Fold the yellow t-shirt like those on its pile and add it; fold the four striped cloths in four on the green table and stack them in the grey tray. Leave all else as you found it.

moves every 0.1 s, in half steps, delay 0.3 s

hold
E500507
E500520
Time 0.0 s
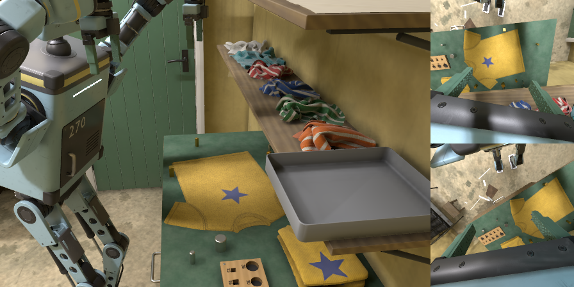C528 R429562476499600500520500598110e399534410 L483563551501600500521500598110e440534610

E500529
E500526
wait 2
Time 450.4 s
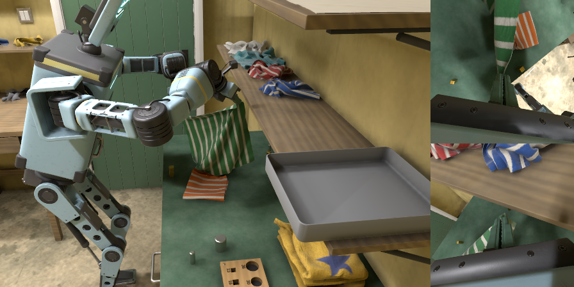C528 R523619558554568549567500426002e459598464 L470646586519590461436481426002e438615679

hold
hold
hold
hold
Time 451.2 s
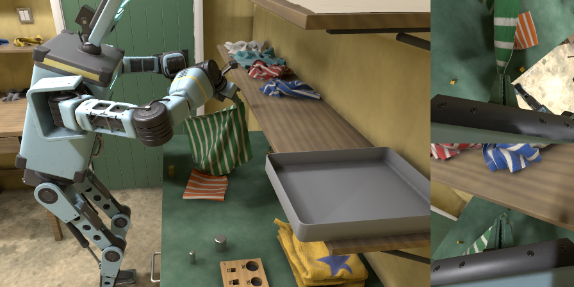C528 R523619558554568549567500426002e459598464 L470646586519590461435481426002e438615679

hold
hold
hold
hold
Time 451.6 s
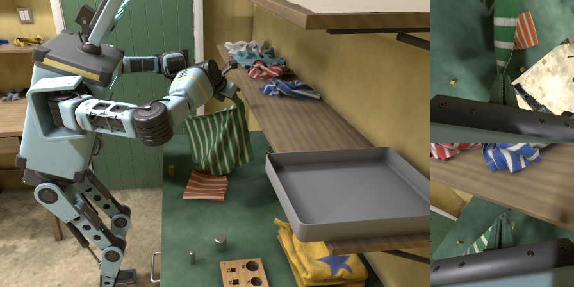C528 R523619558554568549567500426002e459598464 L470646586519590461435481426002e438615679

hold
hold
R498504504 L500502500500498500500
R497512508500498500500 L498504502500496502500
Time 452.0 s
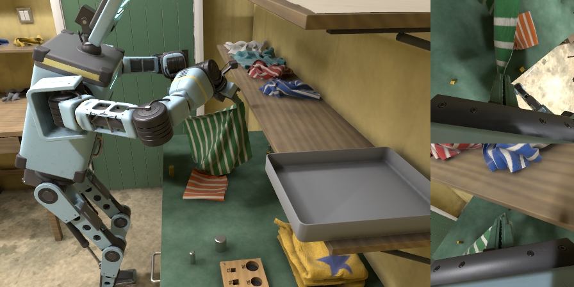C528 R523619558554568549567500426002e459598464 L470646586519590461435481426002e438615679

R495520514500496500500 L498506504500492504500
R494524517500496500500 L498508504500490504500
R492530521500494500500 L498510504499488506500
R491536525500492500500 L497510506497484508500
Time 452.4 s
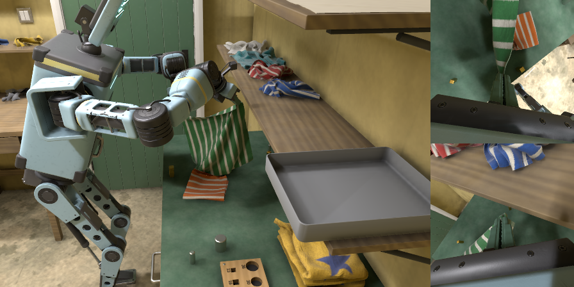C528 R523620559554568550568500426002e459599464 L470646586519590461437481425002e438616679

R489538529500492500500 L497512506497484508500
R491538531500492500500 L497512506499484506500
R493534531500492498500e508510517 L495512506499484506500
R493536531500494500500 L495514506499484508500
